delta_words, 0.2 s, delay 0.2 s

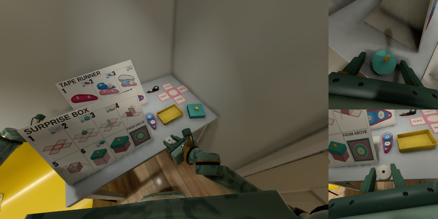R 24 488 221, -52 57 63, 77 -1 64, 35. L -547 575 326, 37 72 60, 85 1 -53, 83. Base. Camera 597, 0 77 64, 100 0 0

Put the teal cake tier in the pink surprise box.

R close 2 L left 1 up 4 near 1 close 32 B500500500
